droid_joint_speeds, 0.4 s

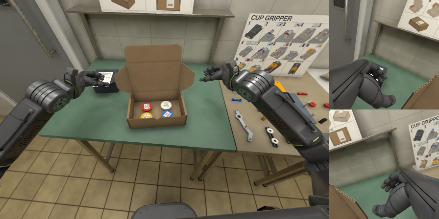R joints 29 52 -23 122 36 -57 99, 570 -199 1020, 45 72 -53, 85 -53 0, 40, tips 13 13 105, 18 65 106, 4 65 105, -10 66 102, -23 67 92. L joints 29 52 -24 121 36 -56 99, 570 201 1018, 45 -72 -53, -85 -53 0, 39, tips 13 -13 105, 17 -65 106, 4 -65 105, -10 -66 102, -23 -68 92. Torso joints 693. Base. Camera 129 -5 1358, 63 -5 -77, -7 -100 0

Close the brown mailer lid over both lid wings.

[0.18, -0.12, -0.12, -0.19, 0.10, 0.04, -0.18, 0.46, 0.000, -0.004, 0.000, 0.000, 0.005, 0.000, 0.000, 0.005, 0.000, 0.000, 0.005, 0.000, 0.000, 0.005, 0.000, 0.18, -0.14, -0.13, -0.16, 0.06, 0.01, -0.15, 0.47, 0.000, 0.003, 0.000, 0.000, -0.007, 0.000, 0.000, -0.005, 0.000, 0.000, -0.005, 0.000, 0.000, -0.005, 0.000, 0.000, 0.000, 0.000, 0.000]
